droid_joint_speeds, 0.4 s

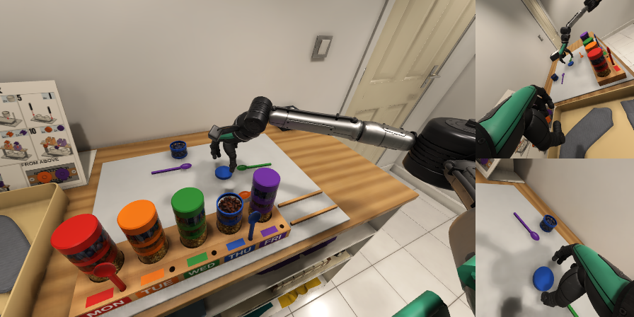R joints 93 58 -89 105 65 -57 40, 567 -186 68, -1 2 -100, 97 26 0, 68, tips 15 5 124, 24 88 125, 6 89 126, -10 40 66, -22 40 59. L joints 66 72 -34 78 122 -90 -60, 496 389 211, 8 -23 -97, -36 90 -24, 16, tips 17 -25 106, 17 -68 108, 6 -43 74, -10 -40 66, -22 -39 59. Torso joints 236. Base. Head -23 31. Camera 142 -35 439, 71 -33 -62, -38 -92 5

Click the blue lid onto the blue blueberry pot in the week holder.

[-0.03, -0.02, -0.13, -0.04, -0.08, 0.14, 0.05, 0.29, 0.000, 0.000, 0.000, 0.000, 0.000, 0.000, 0.000, 0.000, 0.000, 0.000, 0.000, 0.000, 0.000, 0.000, 0.000, 0.00, 0.00, 0.00, 0.00, 0.00, 0.00, 0.00, 0.84, 0.000, 0.000, 0.000, 0.000, 0.000, 0.000, 0.000, 0.000, 0.000, 0.000, 0.000, 0.000, 0.000, 0.000, 0.000, 0.001, 0.000, 0.000, 0.000, 0.00, 0.00]
